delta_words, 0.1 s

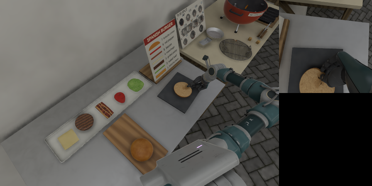R 356 841 636, -71 70 -4, 63 67 39, 3, tips 15 37 125, 24 56 126, 6 54 126, -10 40 65, -21 39 58. Base. Camera 878, 3 83 56, 100 -4 0

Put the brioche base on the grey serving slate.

R right 1 up 1 open 11t500492500i500508500m500510500r500500500l500500501
